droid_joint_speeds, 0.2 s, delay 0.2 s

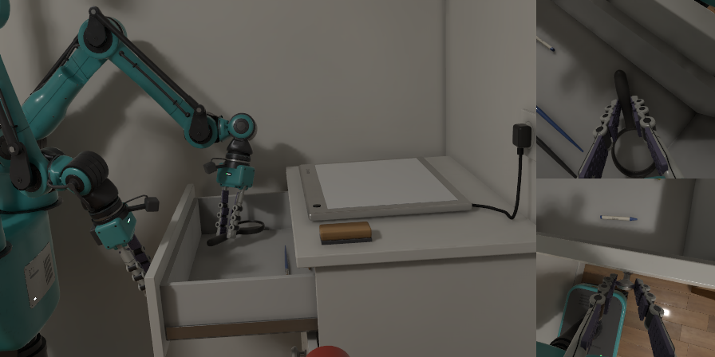R joints 21 21 163 17 76 159, 416 -247 62, 32 17 -93, 0 -98 -18, 33. L joints -4 46 137 17 101 56, 552 72 50, -22 -27 -94, -78 63 0, 21. Torso joints 22. Camera 688 -1454 567, -2 97 -25, 100 0 -7

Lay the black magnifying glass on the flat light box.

[0.00, 0.00, 0.00, 0.00, 0.00, 0.00, 0.80, 0.00, -0.28, -0.41, 0.00, 0.00, 0.00, 1.00, 0.000]
